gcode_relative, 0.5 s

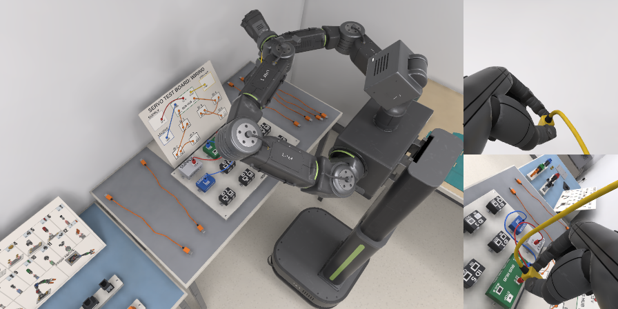R 536 -18 1088, 9 0 -100, 0 100 0, 2, tips 13 29 104, 15 48 106, 6 38 53, -8 36 47, -18 35 43. L 554 -2 1422, 75 -42 -52, -57 -1 -82, 2, tips 12 -27 104, 14 -47 105, 6 -38 53, -8 -36 47, -18 -35 43. Base. Camera -21 725 2067, 37 -40 -84, -75 -66 -2

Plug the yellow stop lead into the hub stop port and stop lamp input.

T1 G91 G1 X0.0 Y0.0 Z0.0 A0.0 B0.0 C0.0 S6.7
T1 M100 (thumb) -2.8 -19.2 5.5
T1 M100 (index) 3.7 23.8 9.3
T2 G91 G1 X0.0 Y0.0 Z0.0 A0.0 B0.0 C0.0 S0.0
T2 M100 (thumb) 1.1 0.0 -0.9
